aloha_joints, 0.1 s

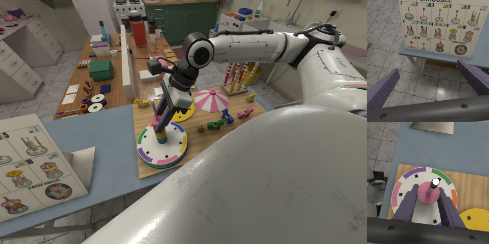R joints 92 65 -88 129 97 -63 -8, 392 -132 155, 16 47 -87, 94 -33 0, 40. L joints 125 116 -53 137 117 -110 26, 234 420 351, 65 0 -76, 0 -100 0, 128. Torso joints 394. Base. Head -37 52. Camera 130 -46 497, 49 -38 -78, -61 -80 0
[2.188, 2.033, -0.921, 2.389, 2.038, -1.921, 0.451, 1.00, 1.611, 1.133, -1.541, 2.243, 1.696, -1.094, -0.141, 0.31, 0.394, 0.000, 0.000, 0.000, -0.651, 0.901]

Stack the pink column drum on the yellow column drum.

[2.188, 2.033, -0.921, 2.389, 2.039, -1.921, 0.451, 1.00, 1.610, 1.136, -1.540, 2.242, 1.703, -1.096, -0.156, 0.44, 0.394, 0.000, 0.000, 0.000, -0.649, 0.901]
